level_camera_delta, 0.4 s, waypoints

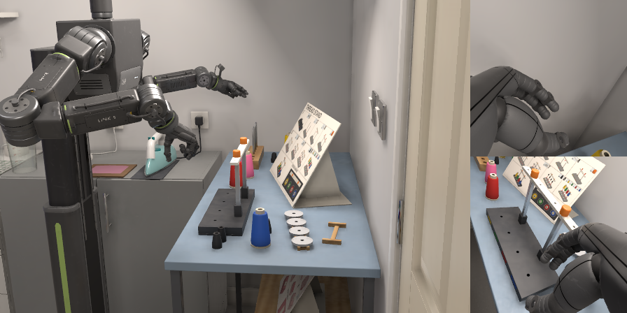R -159 355 1369, -18 94 29, 85 0 53, 40, tips 12 13 105, 20 65 106, 5 66 105, -8 34 55, -18 33 50. L 28 331 2283, 81 56 -19, -23 0 -97, 24, tips 13 -21 105, 20 -58 106, 5 -58 106, -8 -33 55, -18 -32 50. Base. Camera 1449, -1 25 97, 100 3 0

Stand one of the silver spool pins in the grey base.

R500500500500500500501t500500500i500500500m500500500r500500499l500500500 L488631502t500500500i501499500m500500500r500500500l501500499 B500500500
